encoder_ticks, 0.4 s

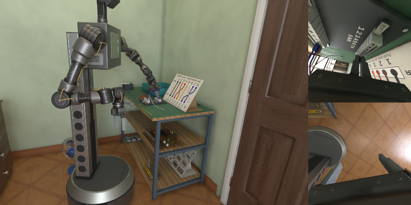R joints -29 9 -3 133 -34 -100 6, 224 -274 804, 11 -19 -98, 56 -80 22, 110. L joints 38 71 -84 99 -13 7 51, 445 381 837, 42 -55 -72, 80 61 0, 5. Torso joints 832. Base. Camera 459 -1265 1265, -3 96 -28, 100 5 5
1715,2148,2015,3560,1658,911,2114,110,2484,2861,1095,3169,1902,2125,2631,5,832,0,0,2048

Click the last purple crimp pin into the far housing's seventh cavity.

1715,2147,2015,3562,1658,910,2113,110,2486,2860,1096,3172,1895,2120,2635,20,832,0,0,2048
